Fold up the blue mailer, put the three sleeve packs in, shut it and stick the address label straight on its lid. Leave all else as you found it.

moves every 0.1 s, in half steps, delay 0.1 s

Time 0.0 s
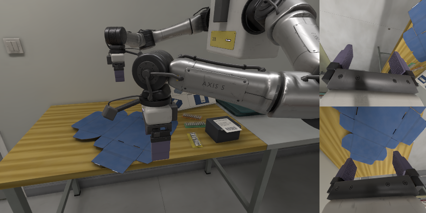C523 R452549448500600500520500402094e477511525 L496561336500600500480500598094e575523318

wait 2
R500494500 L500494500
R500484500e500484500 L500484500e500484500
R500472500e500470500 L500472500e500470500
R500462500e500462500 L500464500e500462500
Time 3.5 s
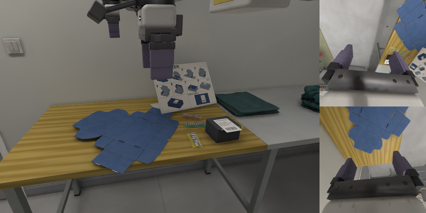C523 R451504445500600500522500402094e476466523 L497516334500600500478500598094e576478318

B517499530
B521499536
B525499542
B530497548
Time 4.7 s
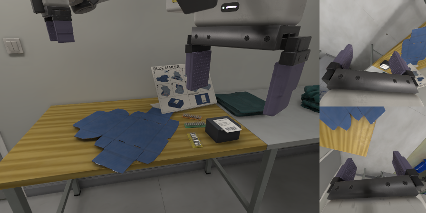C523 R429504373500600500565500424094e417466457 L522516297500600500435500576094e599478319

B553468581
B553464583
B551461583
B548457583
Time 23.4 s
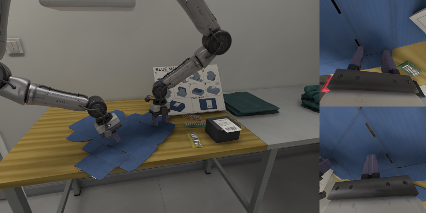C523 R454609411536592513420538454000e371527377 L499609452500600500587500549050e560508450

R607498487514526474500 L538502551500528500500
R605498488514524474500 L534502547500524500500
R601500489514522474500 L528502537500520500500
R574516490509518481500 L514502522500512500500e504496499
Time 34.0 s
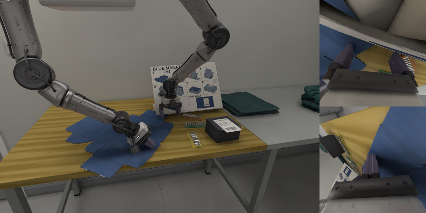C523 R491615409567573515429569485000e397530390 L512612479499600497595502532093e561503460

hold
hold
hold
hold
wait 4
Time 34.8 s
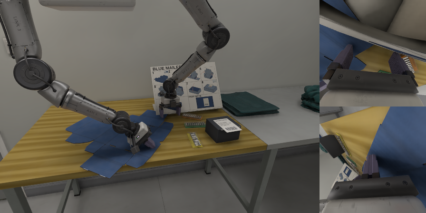C523 R491615409567573515429569485000e397530390 L513612479499600497595502533093e561503460

hold
hold
hold
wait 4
R487520485 L503498524506510497500
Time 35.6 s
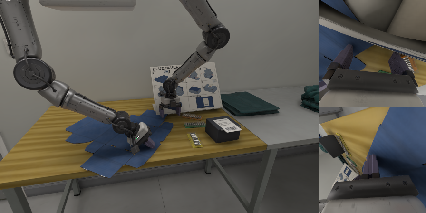C523 R491615409567573515429569485000e397530390 L513612479499600497595502533093e561503460

R487522485 L500500527506522497500
R487522485 L499498528506526497500
L497498527506526497500
R489522491 L490498531504518499500
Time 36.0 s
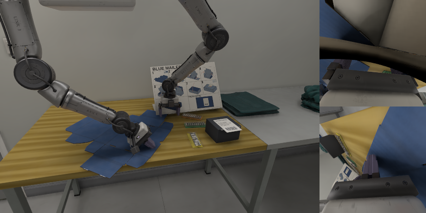C523 R491615409567572515429569485000e397530390 L511612481499600498599501516093e560504459

R492522497 L480498537504512499500
R493522504 L470502544506512497500
R497522508 L466504549506514497500
R498522513 L469502555506516497500
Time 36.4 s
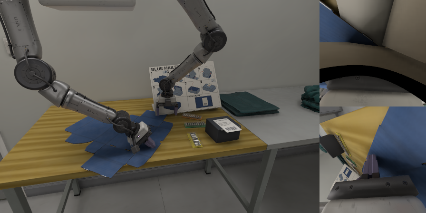C523 R491615410567573515429569485000e397530391 L507612483499600497600501509094e558505460

R499522514 L469502558507518496500
R501524513 L467504556507518496500
R499524511 L470504554507518496500
R498524507 L482504549
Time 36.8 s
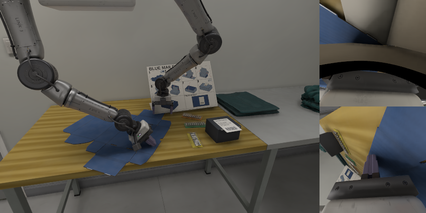C523 R492615413567573515429568484000e397531394 L501612486498600497600502504094e554508462

R499524501
hold
L500504533506512495500
L500502533506512495500
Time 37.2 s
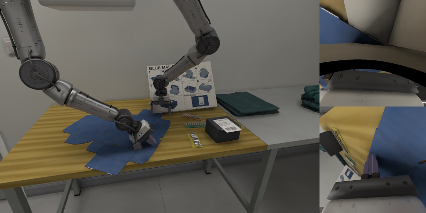C523 R492615414566573515429568484000e398531395 L499612488498600497600502503094e552509463

hold
hold
hold
hold
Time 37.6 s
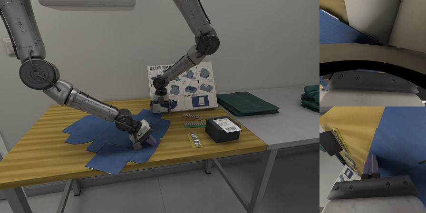C523 R492615415566573515429568484000e398531395 L499612489498600497600502502094e552509463

hold
hold
hold
hold
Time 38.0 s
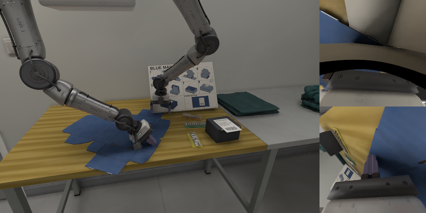C523 R492615415566573515429568484000e398531395 L499612489499600498600501501094e552509463

hold
hold
hold
R496520493 L502504520
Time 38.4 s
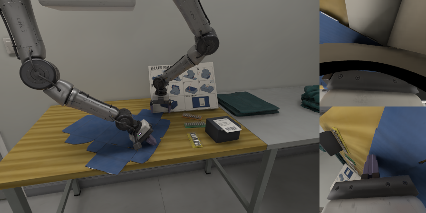C523 R492615415566573515429568484000e398531395 L499612490499600498600501501094e552509463

hold
hold
hold
hold
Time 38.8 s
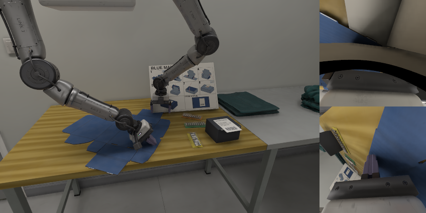C523 R492615415566573515429568484000e398531395 L499612490499600498600501500094e552509463

hold
hold
hold
hold
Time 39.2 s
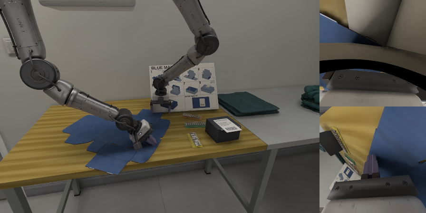C523 R492615415566573515429568484000e398531395 L499612490499600499600501500094e552509463

hold
hold
hold
hold
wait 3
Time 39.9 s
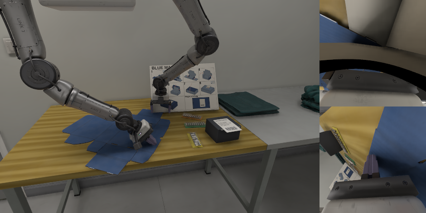C523 R492615415566573515429568484000e398531395 L499612491499600499600501500094e552509463

hold
hold
hold
hold
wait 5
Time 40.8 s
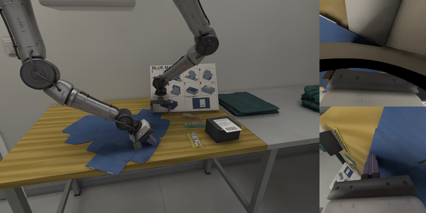C523 R492615415567573515429568485000e398531395 L499612491499600499600501500094e552509463

hold
hold
hold
R496522490 L500504500503506497500
R496524490 L501506489503508497500
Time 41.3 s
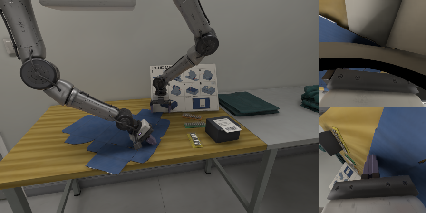C523 R492615415567573515429568485000e398531395 L499612491499600499600501500094e552509463

L511506488
L519504494
L518500505
L506500513
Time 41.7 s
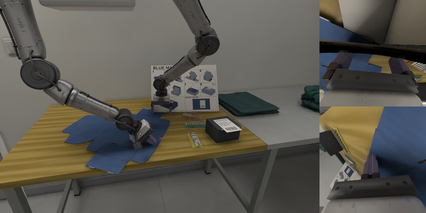C523 R492615415567573515429568484000e398531395 L501613490500600500600500497094e553509462

R494524497 L494500527500498500500e491506508
R496524504 L485500540500496500500
R497524511 L482500546501498499500
R496524517 L481502550506500497500
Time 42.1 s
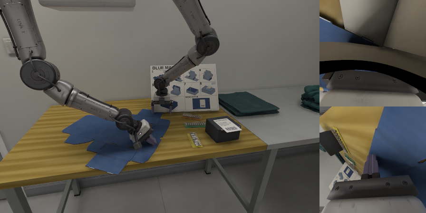C523 R492615415567573515429568484000e398532396 L500613491499600498600501500094e552510463

R497524524 L482504554506500497500
R495526524 L479502554506500497500
R493528522 L479502551507498499500
R492526521 L477502546504494502500
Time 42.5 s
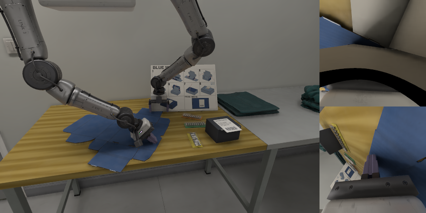C523 R493615418567573514429569484000e398532399 L496612495501600498600499501094e548511466

R490526522 L475502544506492503500
R492526526 L472502547506490503500
R490528525 L475502544504488504500
R490526525 L475500541
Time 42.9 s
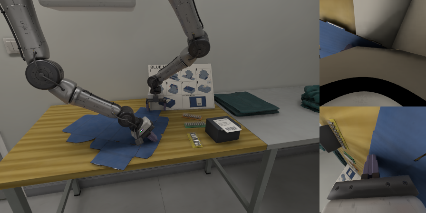C523 R493615422567573514429569484000e398532403 L492613500502600498600498502094e543513469

L483502535
L489502526504496504500
hold
L495500521504496504500
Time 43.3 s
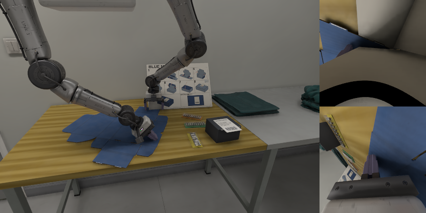C523 R493615424567573514429569484000e398533405 L489613502502600498600498503094e541513471

L495500521504498504500
L495502518504498504500
L495502518504498504500
hold
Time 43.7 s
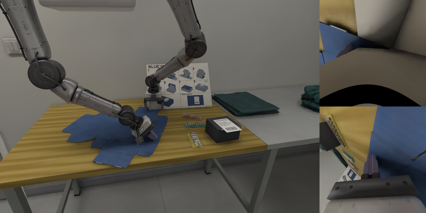C523 R493615424567573515429569484000e398533404 L489613503502600499600498501094e541513471

L494502517503498503500
L494502517503498503500
L495500515503498503500
L496500517503500503500
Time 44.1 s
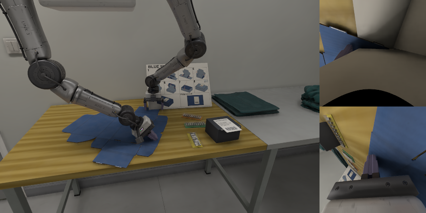C523 R493615424567573515429569484000e398533404 L488613503502600499600498499094e540514471

hold
L494500514503498503500
L495500513503500503500
hold
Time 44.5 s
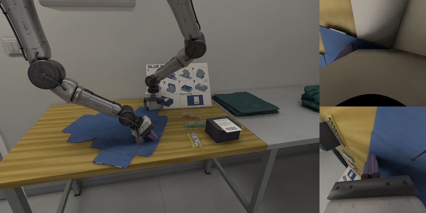C523 R493615424567573515429569484000e398533404 L488613503502600499600498497094e540514471

L497502511503500503500
L497502511503500503500
L497500511503500503500
L497500511501500501500
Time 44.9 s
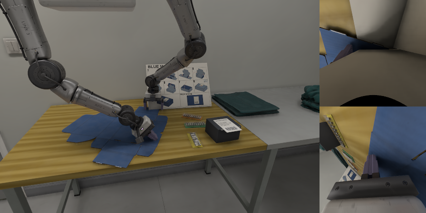C523 R493615424567573515429569484000e398533404 L488613504501600499600499494094e540514470

L497502511501500501500
L495502510501502501500
hold
L497500508499502501500
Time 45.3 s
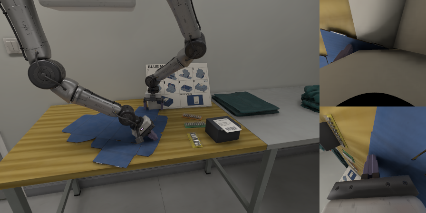C523 R493615424567573514429569484000e398533405 L488613504501600500600499492094e540514470

hold
hold
hold
L498502507
hold
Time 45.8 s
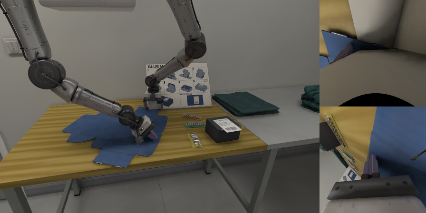C523 R493615425567573514429569485000e398533405 L488612504500600500600500491094e540514470

L498502504
R490524498 L498502491
R490524492 L497502476
L496502466
L497502467500498500460
